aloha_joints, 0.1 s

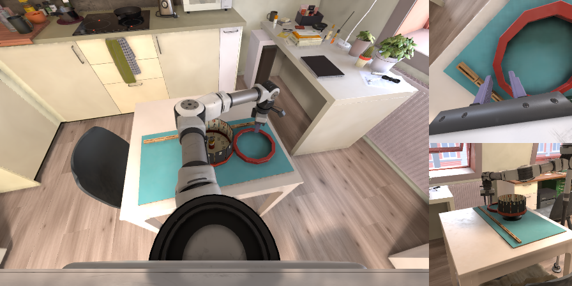R joints -18 83 96 78 95 83 42, 792 -221 801, 0 0 -100, -97 24 0, 36. Torso joints 639. Base. Head 0 54. Camera 243 0 1421, 59 0 -81, 0 -100 0
[-0.306, 1.457, 1.683, 1.366, 1.663, 1.441, 0.741, 0.32, 0.639, 0.000, 0.000, 0.000, 0.000, 0.946]

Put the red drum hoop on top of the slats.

[-0.299, 1.442, 1.693, 1.348, 1.672, 1.426, 0.742, 0.32, 0.639, 0.000, 0.000, 0.000, 0.000, 0.946]
